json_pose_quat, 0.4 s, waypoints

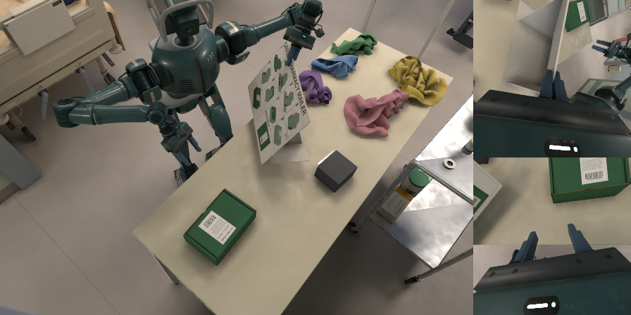R 422 -208 178, 52 25 -82, 43 -90 0, 60. L 351 280 320, 31 -62 -72, -40 -77 50, 3. Base. Camera 1071 -450 1248, -44 30 -85, 56 83 0
{"right": {"position": [0.422, -0.208, 0.178], "rotation": [0.067, -0.930, -0.209, -0.294], "gripper": 0.060}, "left": {"position": [0.351, 0.280, 0.320], "rotation": [0.305, 0.916, -0.144, 0.217], "gripper": 0.003}, "base": [0.000, 0.000, 0.000]}

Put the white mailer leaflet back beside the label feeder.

{"right": {"position": [0.422, -0.209, 0.178]}, "left": {"position": [0.427, 0.226, 0.313], "rotation": [0.350, 0.853, -0.361, 0.142], "gripper": 0.001}}
